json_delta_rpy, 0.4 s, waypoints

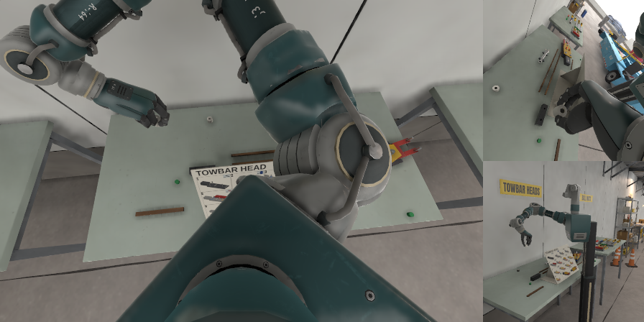R 446 -102 327, -1 0 -100, -79 -62 1, 16, tips 15 30 124, 25 62 125, 6 61 125, -10 43 56, -22 42 51. Base. Head -49 69. Camera 90 -45 728, 23 -27 -93, -76 -65 0

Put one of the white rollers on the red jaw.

{"arm": {"position": {"x": 1.9, "y": 2.0, "z": -0.4}, "rotation": {"roll": -0.2, "pitch": 0.3, "yaw": -0.2}, "grip": 0.01, "thumb": {"thumb_x": 1.8, "thumb_y": 21.3, "thumb_z": -6.9}, "index": {"index_x": -2.7, "index_y": -12.0, "index_z": -4.0}, "middle": {"middle_x": -0.2, "middle_y": -10.5, "middle_z": -4.8}, "ring": {"ring_x": -0.1, "ring_y": 0.1, "ring_z": -0.2}, "little": {"little_x": 0.6, "little_y": -0.4, "little_z": 0.3}}, "base": {"forward": -2.8, "left": -4.9, "turn_left": -0.7}, "head": {"pan": 0.1, "tilt": 0.0}}
